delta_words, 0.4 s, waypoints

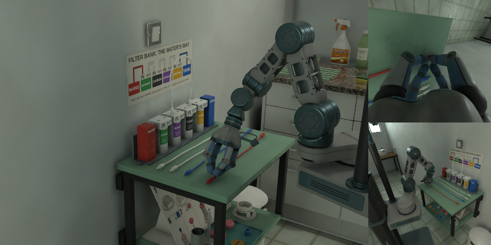R 108 682 1406, -37 84 -40, -87 -46 -18, 9, tips 0 -15 157, 15 0 156, 0 13 156, -15 0 156. Camera 719, 0 34 94, 100 -1 0

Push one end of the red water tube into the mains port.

R left 22 down 11 near 35 tipaway 2 cw 1 tipright 2 open 3t500499501i501500501m500502501r500500501
